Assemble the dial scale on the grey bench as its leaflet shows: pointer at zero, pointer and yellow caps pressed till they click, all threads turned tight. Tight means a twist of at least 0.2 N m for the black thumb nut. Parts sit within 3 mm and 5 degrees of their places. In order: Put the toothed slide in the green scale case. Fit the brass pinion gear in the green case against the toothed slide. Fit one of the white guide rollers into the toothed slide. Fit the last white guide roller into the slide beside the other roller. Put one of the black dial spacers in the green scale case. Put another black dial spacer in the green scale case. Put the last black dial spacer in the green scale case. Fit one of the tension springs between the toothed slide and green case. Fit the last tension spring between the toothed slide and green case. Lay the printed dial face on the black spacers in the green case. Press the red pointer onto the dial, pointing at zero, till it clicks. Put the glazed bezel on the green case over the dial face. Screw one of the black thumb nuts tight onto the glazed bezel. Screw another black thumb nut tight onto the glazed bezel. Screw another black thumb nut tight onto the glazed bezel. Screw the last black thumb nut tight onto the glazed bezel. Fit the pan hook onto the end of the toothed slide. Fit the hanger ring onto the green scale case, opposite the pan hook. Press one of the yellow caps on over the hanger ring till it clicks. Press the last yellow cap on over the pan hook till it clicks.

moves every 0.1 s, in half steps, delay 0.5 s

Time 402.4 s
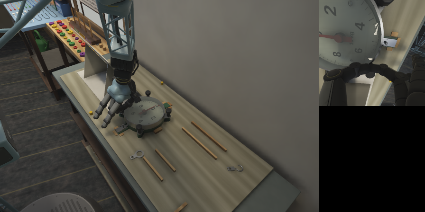C543 R458664413485599505429493430000t500485654i530609669m500502658r470609669e469499346

R482506508500498500500t500487506i500511491
Rt500487506i500507494
Rt500487507
Rt500487507
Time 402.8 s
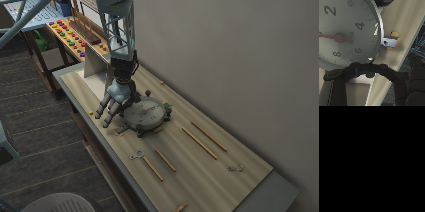C543 R458664413485599505429492430000t500485654i530609669m500503658r470608669e469499346

Rt500486508
Rt500486508
Rt500485509
Rt500485509
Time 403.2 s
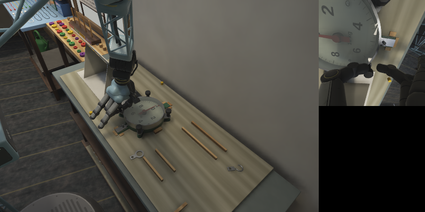C543 R457664412485599505429492430021t500479653i530624657m500523660r470624658e468498346

Rt500484510
Rt500483510
R492512518499496502500
R492514518499494502500t500497505m500497500
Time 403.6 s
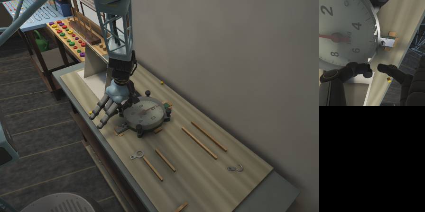C543 R456663412485599505429493430023t500478654i530625657m500524660r470624657e468498346

Rt500501503m500495500
Rt500501503
Rm500495500
Rt500499504m500495500
Rm500495500
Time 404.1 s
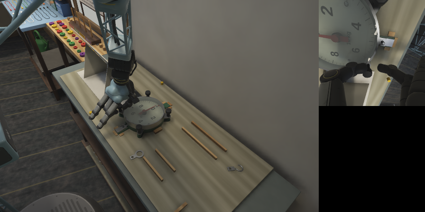C543 R456663412485599505429493430024t500477655i530625657m500524660r470624657e468498346

Rt500499504m500495500
Rt500499504m500495500
Rt500500504m500495500
Rm500495500
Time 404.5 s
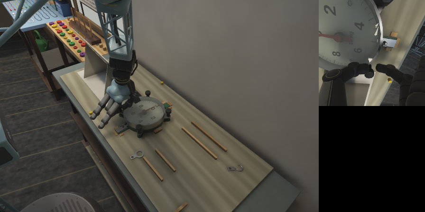C543 R457664413486599505430493429014t500481654i530625657m500519660r470624657e468498346

Rt500500504m500495500
Rt500500504m500496500
Rt500501504
R482512508
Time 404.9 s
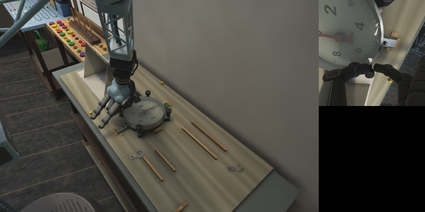C543 R457664413485599505430493429006t500483653i530625657m500513660r470624657e469499346

hold
Rt500501504
hold
hold
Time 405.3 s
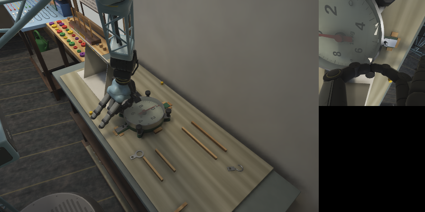C543 R458664413485599505430493429000t500484654i530625657m500507660r470624657e469499346

hold
Rt500501504
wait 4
Rt500499503i500499501m500495498
Rt500504500i500496503m500486492r500497503
Rt500509497i500492507m500479485r500493506
Rt500512496i500492506m500479484r500491508
Ri500492506m500479485r500492506
R481510505i500492506r500492506
Ri500492505r500493505
